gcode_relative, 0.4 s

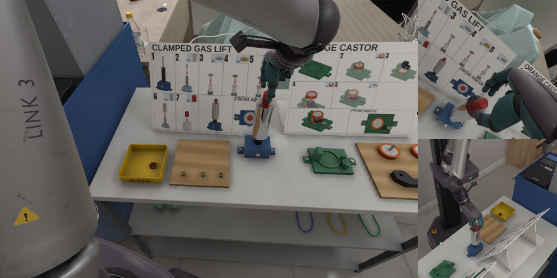R 591 -118 251, 3 1 -100, 96 28 3, 39, tips 15 20 124, 24 74 125, 7 74 125, -10 41 64, -21 38 58. Camera 111 -148 594, 61 25 -75, 34 -94 -3

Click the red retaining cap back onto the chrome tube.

G91 G1 X-43.5 Y8.3 Z51.8 A0.0 B0.0 C0.0 S39.7
M100 (ring) 0.1 -1.3 1.8
M100 (little) -0.1 0.6 1.0
